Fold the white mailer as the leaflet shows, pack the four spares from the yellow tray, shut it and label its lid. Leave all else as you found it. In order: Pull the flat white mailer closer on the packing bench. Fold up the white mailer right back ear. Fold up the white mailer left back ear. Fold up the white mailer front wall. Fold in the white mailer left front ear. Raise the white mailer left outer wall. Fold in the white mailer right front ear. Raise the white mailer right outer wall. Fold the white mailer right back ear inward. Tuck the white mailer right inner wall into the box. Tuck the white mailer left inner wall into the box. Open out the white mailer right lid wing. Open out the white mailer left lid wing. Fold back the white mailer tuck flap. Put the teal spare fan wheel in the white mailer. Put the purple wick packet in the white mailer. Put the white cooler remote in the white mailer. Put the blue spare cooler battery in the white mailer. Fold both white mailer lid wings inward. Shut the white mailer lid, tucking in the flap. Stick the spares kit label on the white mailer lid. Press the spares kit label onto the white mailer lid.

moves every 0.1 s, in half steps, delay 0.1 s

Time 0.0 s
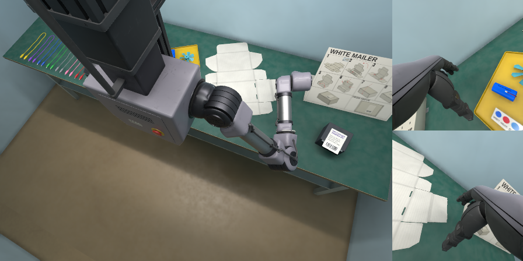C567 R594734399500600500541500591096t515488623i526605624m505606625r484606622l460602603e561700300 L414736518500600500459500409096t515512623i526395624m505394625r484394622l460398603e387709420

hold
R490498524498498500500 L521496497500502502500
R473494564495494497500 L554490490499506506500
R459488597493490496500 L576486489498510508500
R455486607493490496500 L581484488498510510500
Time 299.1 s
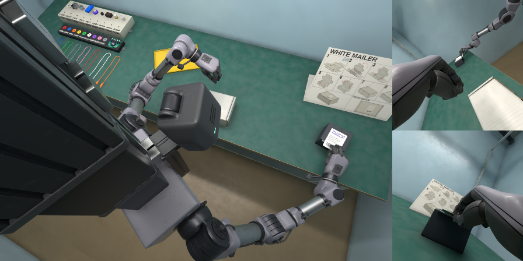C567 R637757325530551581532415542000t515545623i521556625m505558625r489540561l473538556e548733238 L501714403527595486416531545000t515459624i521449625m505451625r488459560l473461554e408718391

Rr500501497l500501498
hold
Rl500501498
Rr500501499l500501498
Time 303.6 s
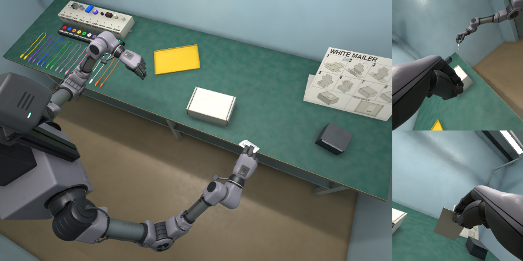C567 R533723317533557575538419544000t515545623i521555625m505556624r488543555l472540550e440735231 L409714416526595484419531550000t515459624i521449625m505451625r488459560l473461554e315718410

hold
hold
hold
hold
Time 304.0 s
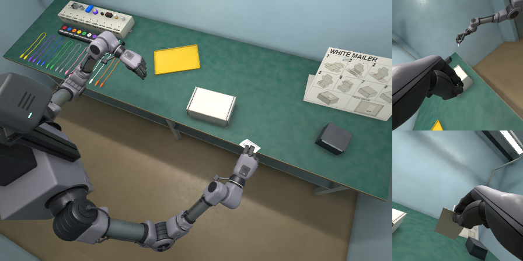C567 R533723317533557575538419544000t515545623i521555625m505556624r488543555l472540550e441735231 L409714416526595484419531550000t515459624i521449625m505451625r488459560l473461554e316718410

R482502541500494500500 L536512494498492498500
R463506582502488498500 L574526490497484493500
R456506603502486498500 L595532489498480491500
R457506599502488498500 L593530489498480491500
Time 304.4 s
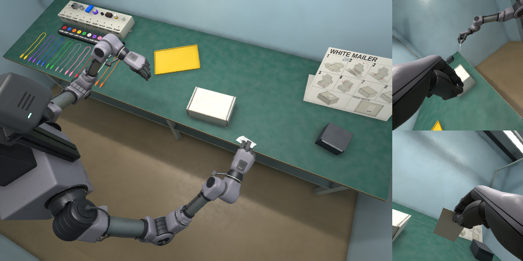C567 R529723325530556577536418545000t515545623i521555625m505556624r488543555l472540550e439738238 L417717415529594485417533545000t515459624i521449625m505451625r488459560l473461554e324725406

R454506600502486498500 L593532487498480491500
R455506598502486498500 L591530488500480492500
R454506600502486498500 L595532487500478492500
R454508600502486498500 L595532487498478491500
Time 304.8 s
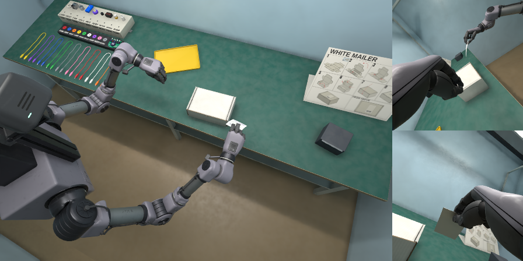C567 R520725346523554581530417547000t515545623i521555625m505556624r488543555l472540550e435741257 L436723413536592487414539533000t515459624i521449625m505451625r488459560l473461554e346735391

R455508598502486498500 L593532489498478491500
R457506599502486500500 L591530488500480492500
R457506599502486500500 L591530488500480492500
R457506599502486498500 L591530488500480492500
